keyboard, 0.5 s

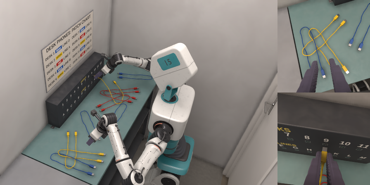R -147 1316 1624, -54 81 23, 37 -1 93, 13. L -111 1266 1002, -35 91 20, 50 1 86, 28. Camera 1472, 8 66 75, 99 -12 0

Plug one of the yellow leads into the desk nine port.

R> a7 w2 x13
